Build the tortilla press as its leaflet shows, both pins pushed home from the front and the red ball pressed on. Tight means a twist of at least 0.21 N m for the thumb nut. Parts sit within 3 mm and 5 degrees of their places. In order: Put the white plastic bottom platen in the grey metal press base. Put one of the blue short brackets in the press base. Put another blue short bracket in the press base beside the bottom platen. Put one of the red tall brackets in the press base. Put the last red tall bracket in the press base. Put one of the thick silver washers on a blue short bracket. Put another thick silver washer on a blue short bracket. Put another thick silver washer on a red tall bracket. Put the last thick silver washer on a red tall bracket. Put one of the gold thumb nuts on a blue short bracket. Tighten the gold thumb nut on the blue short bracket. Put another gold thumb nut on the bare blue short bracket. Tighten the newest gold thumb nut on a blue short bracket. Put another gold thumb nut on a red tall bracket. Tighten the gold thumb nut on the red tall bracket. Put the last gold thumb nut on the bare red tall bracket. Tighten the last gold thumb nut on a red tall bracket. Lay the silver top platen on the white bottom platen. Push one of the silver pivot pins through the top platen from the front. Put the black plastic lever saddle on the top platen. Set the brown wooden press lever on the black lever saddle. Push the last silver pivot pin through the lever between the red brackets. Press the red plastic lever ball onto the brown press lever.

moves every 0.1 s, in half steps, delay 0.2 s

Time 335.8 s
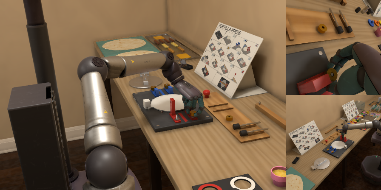C523 R541661576500600500584500445023t514526625i524564625m506565625r490542556l478542551e454594526

R498498497500376500500i500501500m500502500r500499502l500499501
R498500497502374499500t501499500i500501500r500499506l501498505
R496500498502378499500i500502500r500499505l500499503
R498498497503390501500m500501500l501498503
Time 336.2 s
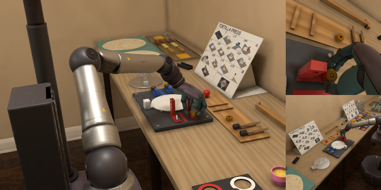C523 R541661576499600500600501497028t514524625i524568625m507568625r490541556l478542551e452583517

R499496498502400499500r500500502l500499504
R497494499503416498500t500506500i500497501m500495500r500500505l501499505
R498494501503438498500m500495500
R497494499504464500500t500506500i500496500m500495500
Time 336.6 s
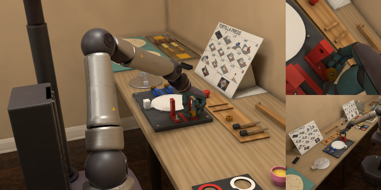C523 R541662576499600499580502560031t515524625i524569625m507570625r490540562l479539556e469566501

R499494498503488501500t500503499i500498499m500499500
R499496498500510500500t501513496i499494498m499496498r500500499l500500499
R499498498500540500500t502523492i498490497m499491496r500500497l500500497
R499500498500566500500t503530488i498487496m499487494l501500497
